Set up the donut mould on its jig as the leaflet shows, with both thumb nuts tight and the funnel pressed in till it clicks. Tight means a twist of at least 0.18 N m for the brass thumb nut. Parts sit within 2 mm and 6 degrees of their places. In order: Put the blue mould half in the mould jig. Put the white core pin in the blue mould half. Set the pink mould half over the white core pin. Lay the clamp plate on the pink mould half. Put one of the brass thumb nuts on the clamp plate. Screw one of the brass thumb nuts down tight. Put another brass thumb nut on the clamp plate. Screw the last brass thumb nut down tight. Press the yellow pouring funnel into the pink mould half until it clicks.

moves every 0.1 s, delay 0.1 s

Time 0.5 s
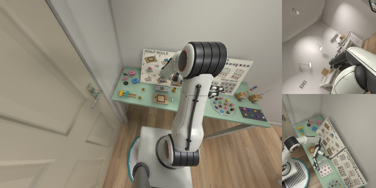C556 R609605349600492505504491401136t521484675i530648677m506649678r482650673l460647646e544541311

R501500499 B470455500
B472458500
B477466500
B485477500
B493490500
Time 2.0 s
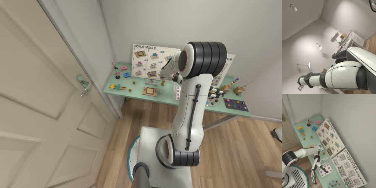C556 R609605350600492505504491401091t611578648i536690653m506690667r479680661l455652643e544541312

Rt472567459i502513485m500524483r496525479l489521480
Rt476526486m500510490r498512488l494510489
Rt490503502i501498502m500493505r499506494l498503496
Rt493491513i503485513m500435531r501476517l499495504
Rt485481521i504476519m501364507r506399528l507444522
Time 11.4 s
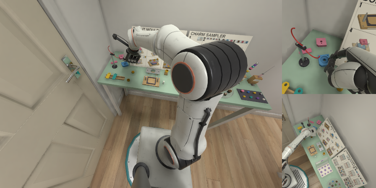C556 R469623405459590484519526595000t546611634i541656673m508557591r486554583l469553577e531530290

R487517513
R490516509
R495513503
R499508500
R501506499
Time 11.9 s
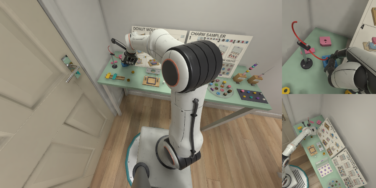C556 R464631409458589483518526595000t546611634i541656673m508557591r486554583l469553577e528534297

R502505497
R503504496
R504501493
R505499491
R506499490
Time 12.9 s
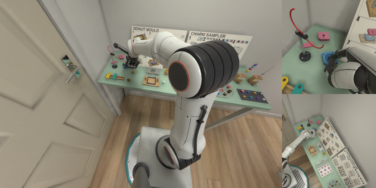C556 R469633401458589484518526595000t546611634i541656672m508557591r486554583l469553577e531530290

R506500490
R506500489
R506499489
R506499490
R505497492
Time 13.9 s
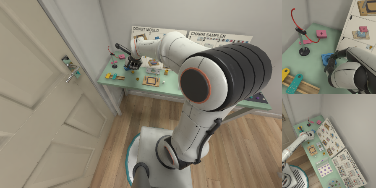C556 R472627395458589484518526595000t546611634i541656672m508557591r486554583l469553577e534527282

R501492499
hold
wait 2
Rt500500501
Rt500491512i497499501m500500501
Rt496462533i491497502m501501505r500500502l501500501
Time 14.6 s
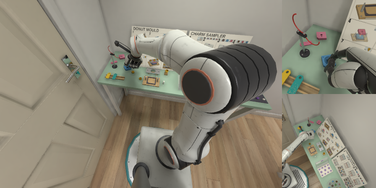C556 R472626395458589484518526595000t546611635i540656672m508557591r486554583l469553577e534527281

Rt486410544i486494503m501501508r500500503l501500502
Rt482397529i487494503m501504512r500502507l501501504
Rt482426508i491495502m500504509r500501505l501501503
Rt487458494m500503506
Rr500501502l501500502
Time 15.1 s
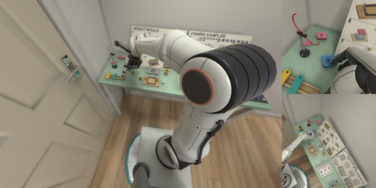C556 R472626395458589484518526595086t526498679i523649676m509561604r486555590l470554581e534527281

Rl501501502
R501498498t499505501i499498501r500502503l500502503
R504495494t500512501i499492502l500501502
R507493488501499500500t500515501i499490502r500501502
R511489481502496499500t500511500i500487501
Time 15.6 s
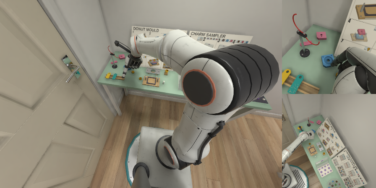C556 R473624393458589484518526595086t521495677i521642678m509562606r486557593l470555585e536526278

R513487478504492498500t500511500i500489500
R510489484506488497500t500511500i500491500
R505494492508485496500t500511500i500490500
R502497499508484496500t500510500i500490500
R500499504508484496500t500509500i500491500
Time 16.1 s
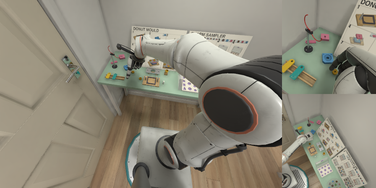C556 R478620386466593487499514599058t521513677i521623679m509562606r486557594l470555585e539525269

R499500506508484496500t500502500i500491500
R499500506508484496500t500502500i500496500
R499501506509485497500i500496500
R499501506509484497500t501507499i501493499m500500498r500500499l501500499
R499500506509484497500t500501500i500499500m501500500r499500500l501500500
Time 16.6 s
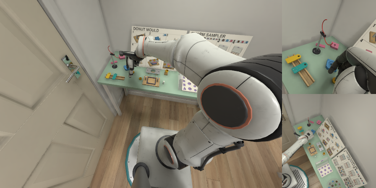C556 R478621390477597493469500595047t521520677i521613679m509562606r486557594l470555585e539525272

R498500506509485497500i500501500m500500501
R499501506508485497500m500500501
R499501506508484497500
R499500505509484497500
R499501505509484496500r501500500
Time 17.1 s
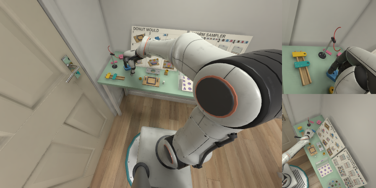C556 R477622394485599503441488580046t521520677i521612678m509562606r485557594l470555585e538526276

R500502505509485496500
R500501506508485497500
R499500505508484497500
R499501505508484497500
R500502505509484497500
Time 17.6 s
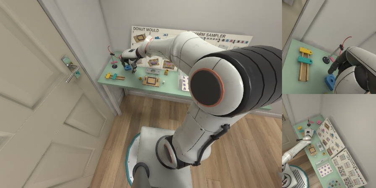C556 R476623398490598516419482556046t521520677i521612678m509562606r486557594l470555585e537527281

R500501506509484496500
R500501506508484496500
R500501505508484497500
R500502505508484497500
R500502505508485496500
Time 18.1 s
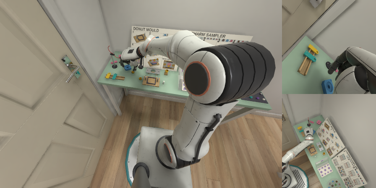C556 R476624402490595529405482525046t521520677i521612678m509562606r486557594l470555585e537528287

R500502506508485496500
R500501506508484496500
R500501506508484497500
R500502505508484497500
R501502505508484496500
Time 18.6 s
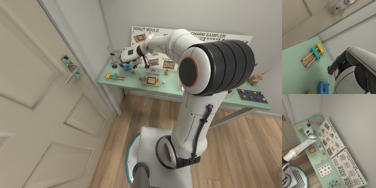C556 R475625406486590541401488493046t521520677i521612678m509562606r486557594l470555585e536531293

R501502506509485496500
R501503506508485496500
R501504506507485497500
R501508504505490498500
R501511502503495499500
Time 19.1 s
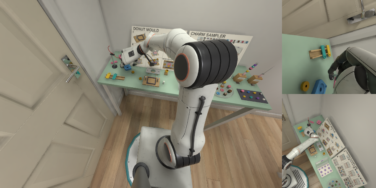C556 R474627410479584550407498464046t521520677i521612678m509562606r486557594l470555585e536534300

R500507499
hold
hold
R501499499
R501500500
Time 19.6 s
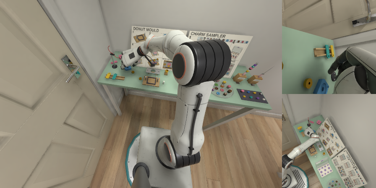C556 R474629410478584550408499461046t521520677i521612678m509562606r486557594l470555585e535535301

R499502503
R497505507500500499500
R496509509
R496512509
R498511505
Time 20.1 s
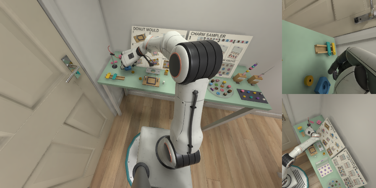C556 R472634414479584550408500461046t521520677i521612678m509562606r486557594l470555585e534538306

R500508501
R501504499
R501501499500501500500
hold
hold
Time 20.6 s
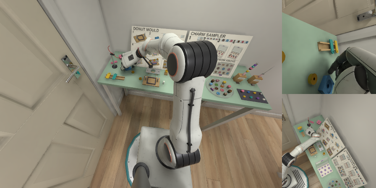C556 R472637415480584550408500462046t521520677i521612678m509562606r486557594l470555585e534538307

Rt500504500i500497500
Rt500506500i500495500
Ri500495500
Rt500505500i500494500
Rt500505500i500494500
Rt500505500i500494500
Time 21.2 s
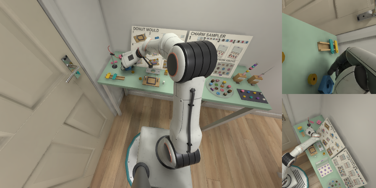C556 R472637415480584550408500462035t521527677i522605678m509562606r486557594l470555585e534538307

Rt500505500i500494500
Rt500504499i500495499m500500499
Rt501511498i501489498m500500496r499501496l500501497
Rt501517496i502483496m500499495r500500496l501500496
R501498498t501518496i502483496m500500495r500500496l501501496
R501494498t501519496i502481496m500500495r500500496l501501496
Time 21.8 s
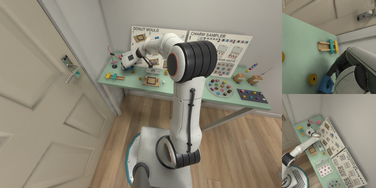C556 R472637415480584550408500462030t521530676i522602678m509561600r486557590l470556581e534538307

R501488497m500500496r500500496
R505483491m500500496r500501496l500501497
R509480484500501500500m500500496r500501496l500501497
R516477477500503500500m500500496r499501496l500501497
R521477472500505500500m500500496r499501496l500501497
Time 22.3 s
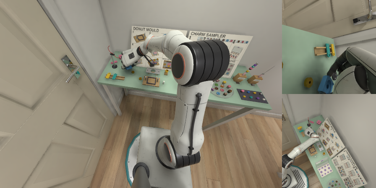C556 R476628408480584551407500464030t521530676i521602678m509562593r486558583l470558575e536533297

R527478470500508500500
R531481469499511500500m500502498r500502498l500501498
R536484469499514499500
R539487469499515499500
R540488469499516499500m500501499r499502499
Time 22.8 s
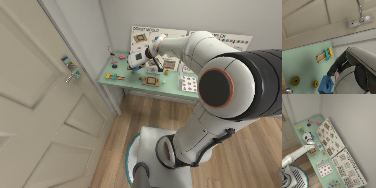C556 R494618393492584554401500485031t521530676i521602678m509563590r486560580l469559573e542525271

R540488469499517499500
R540488469500517499500
R539490471500516499500
R533497475499514499500
R526504480499511499500
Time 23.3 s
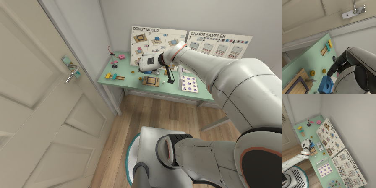C556 R515614377507583555401499514031t521530676i521602678m509564589r485561580l469559573e542526243

R516510489499507499500
R507512496
R502508499
hold
hold
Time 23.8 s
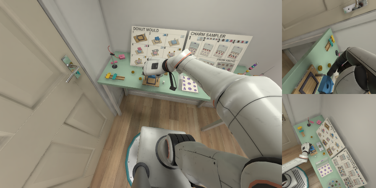C556 R519618374511584554402500520031t521530676i521602678m509564589r485561580l469559573e542526240

R502505502501501499500
R503511503503501499500
R503515501
R502517499
R501518499
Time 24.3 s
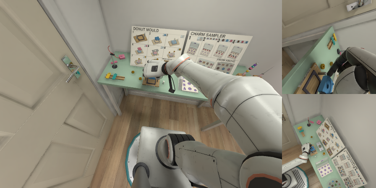C556 R520624375512582555402501521031t521530676i521602678m509564589r485561580l469559573e542526242

R500518500
R500516500
R501512499
R501507499
R500504499
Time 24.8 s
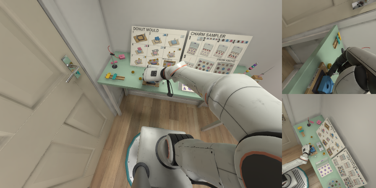C556 R520632375513582556402501521031t521530676i521602678m509564589r485561580l469559573e542525246

R500503500
R500503500
R501503499
R501503499
hold
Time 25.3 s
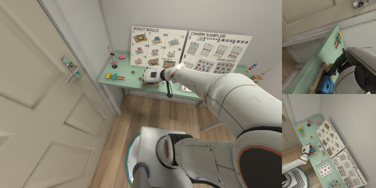C556 R520634375512582556402501521031t521530676i521602678m509564589r485561580l469559573e542525248

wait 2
Rt500509499i501490499
R501499500t500499500i500499500
Ri500501500
R500498500t500499500i500501500
R500498500t500498500i500502500
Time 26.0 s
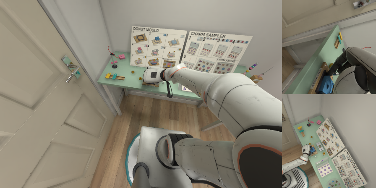C556 R520633375512582556402500521035t521528677i521604678m509564589r485561580l469559573e542525247

R500497500t500497500i500502500
R501493500t500493500i500508500m500498506r500497504l501498503
R501487500t500494500i500507500m500497510r501496505l500498504
R501480500m500498511r500498509l501497508
R500475500t499496500m500500509r500499507l500499505
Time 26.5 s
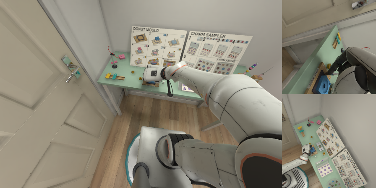C556 R520628375512582556402501521042t522522677i522610678m509561599r486557586l469557578e542526244

R500478501t499498500r500500503l501500503
R500486500t499500500m500501503r500500503l501500502
R501493500t500501500r500500503l501500502
Rm500500501r500500503l500500502
Rr500500502l500500502
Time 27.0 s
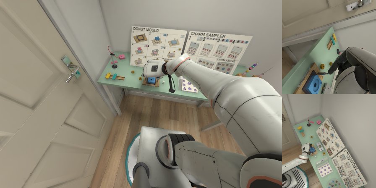C556 R520621375513582556402501521045t521521677i521612678m509562605r486557593l469556583e542526241

hold
Rr500500501
Rl501499501
R500500500
R500500501
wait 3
Rt500499500i500502500
Rt500491501i500511501
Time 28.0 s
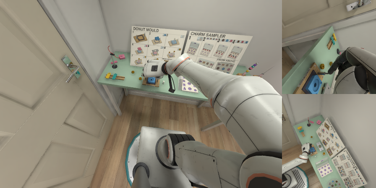C556 R520621375513582556402501521045t521521677i521612678m509562605r486557594l470555585e542526241

Rt500479502i500523501
Rt500474500i500525499
Rt500474497i500523496
hold
hold
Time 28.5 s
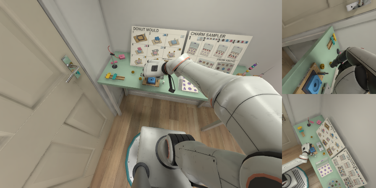C556 R520621375513582556402501521097t521486676i521647676m509562605r486557594l470555585e542526241

hold
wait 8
R501493502500500501500t500509501i500489502
R503486504499501502500t500514501i500483502
R506481506498505503500t500515501i500483501
R508480507497510503500t500513500i500487500
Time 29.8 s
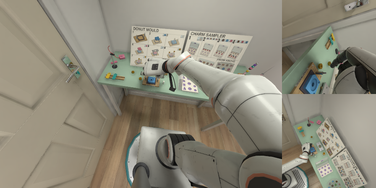C556 R521618376512583555403499523081t521496676i521634678m509562605r486557594l470555585e542526241

R510486506497514503500t500513500i500487500
R510495504497516503500t500513500i500487500
R510502501498517502500t500513500i500487496
R509505500498518500500t500510498i500488487
R509507499498518500500t500509494i502488480
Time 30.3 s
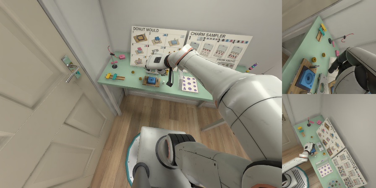C556 R527614378522587544413496549049t521517676i521611675m509562605r486557594l470555585e543527238

R508507499499517500500t500509487i502490485
R507506499499516499500t501508485i502490493
R506505500499514499500t500504491i501490499
R506505500499513499500t502507491i501494499
R506505500500513499500t502511494i501497499
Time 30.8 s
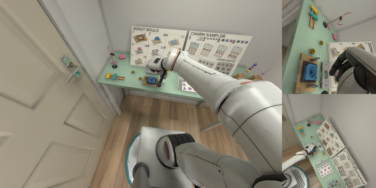C556 R531618377533588532432499573027t522530660i524593657m509562605r486557594l470555585e545527238

R506504500500513499500t502510496
R506504500499514499500t501507499i500499500
R507504501499515498500t500497499i500497499r500500499
R508504501499516498500t500499500i500499501r499500500
R509504501500517498500t500499500i500499500r499500500
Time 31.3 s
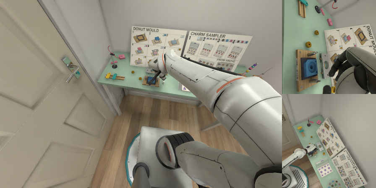C556 R535621377542589520455501589016t524539654i525590656m509562605r486557594l470555585e547526242

R510503502500517498500t500506499i500496499m500500498r500500498l500501498
R510502503500517498500t500503500i500501500m500500501r501500500l500501500
R511502503500518498500t500502500l500500501
R511502502500518498500r500500501
R511502502500517498500
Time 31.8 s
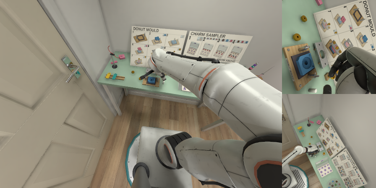C556 R541622378547588505487502599013t524542654i525591657m509562606r486557593l470556585e545525251

R512504501500518498500
R512509498501517498500
R510516493501514498500
R507518490501510499500
R504516491
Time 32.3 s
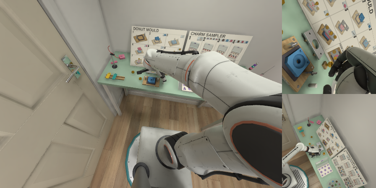C556 R547627376548587491517500598013t524542654i525591657m509562606r486557594l469555585e543524259

R502510493
R501504497
hold
hold
hold
